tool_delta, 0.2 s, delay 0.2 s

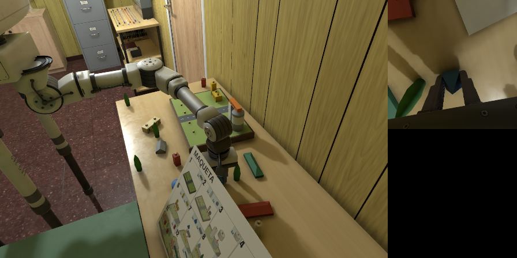R 37 663 549, 0 100 0, -98 0 -19, 27. Base. Camera 686, -5 62 78, 100 8 0

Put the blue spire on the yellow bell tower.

R410480468500500499473 B500500500
